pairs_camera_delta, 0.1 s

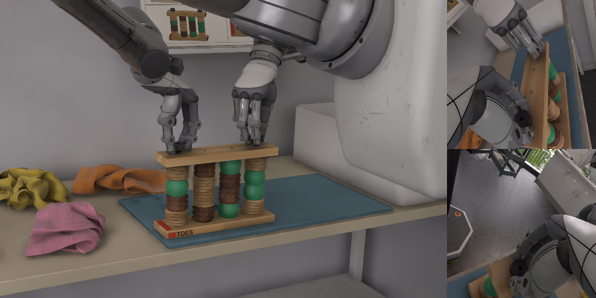R 65 -25 1321, -2 97 25, -48 21 -85, 22, tips 15 31 134, 26 70 136, 7 70 136, -11 44 63. L -84 -8 1242, -4 97 25, -53 19 -82, 22, tips 16 -32 134, 26 -70 135, 7 -70 135, -11 -45 63. Base. Camera 1288, 3 -97 -25

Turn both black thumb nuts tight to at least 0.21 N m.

R: position x=+1 y=+0 z=+0 rotation rx=-0.2 ry=+11.5 rz=+3.4 grip=-15 thumb thumb_x=+0 thumb_y=+13 thumb_z=-4 index index_x=-2 index_y=-8 index_z=-2 middle middle_x=-1 middle_y=-8 middle_z=-4 ring ring_x=+0 ring_y=+0 ring_z=-2 | L: position x=-3 y=-2 z=+1 rotation rx=-0.4 ry=+10.7 rz=+2.7 grip=-15 thumb thumb_x=+0 thumb_y=-11 thumb_z=-3 index index_x=-1 index_y=+6 index_z=-2 middle middle_x=+0 middle_y=+6 middle_z=-2 ring ring_x=+0 ring_y=+0 ring_z=-2 | base forward=+0 left=+0 turn_left=+0.0
